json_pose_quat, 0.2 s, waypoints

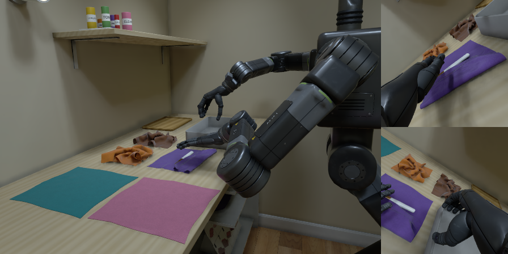R 482 -159 952, 9 14 -99, 100 -2 9, 60, tips 15 9 125, 21 84 126, 4 84 125, -12 85 121, -28 87 110. L 444 18 822, 29 -4 -96, -96 5 -29, 30, tips 56 -103 74, 27 -143 97, 5 -154 102, -17 -144 97, -40 -123 85. Base. Camera 77 939 1191, 40 -89 -24, -91 -41 -2
{"right": {"position": [0.482, -0.159, 0.952], "rotation": [0.019, -0.708, -0.701, -0.082], "gripper": 0.060, "thumb": [0.015, 0.009, 0.125], "index": [0.021, 0.084, 0.126], "middle": [0.004, 0.084, 0.125], "ring": [-0.012, 0.085, 0.121], "little": [-0.028, 0.087, 0.110]}, "left": {"position": [0.444, 0.018, 0.822], "rotation": [0.092, -0.679, 0.719, -0.116], "gripper": 0.030, "thumb": [0.056, -0.103, 0.074], "index": [0.027, -0.143, 0.097], "middle": [0.005, -0.154, 0.102], "ring": [-0.017, -0.144, 0.097], "little": [-0.040, -0.123, 0.085]}, "base": [0.000, 0.000, 0.000]}

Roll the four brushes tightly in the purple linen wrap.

{"right": {"gripper": 0.059}, "left": {"position": [0.451, 0.044, 0.842], "rotation": [0.068, -0.669, 0.733, -0.103], "gripper": 0.029, "index": [0.027, -0.142, 0.097], "middle": [0.005, -0.153, 0.103], "ring": [-0.017, -0.145, 0.097], "little": [-0.040, -0.124, 0.084]}}
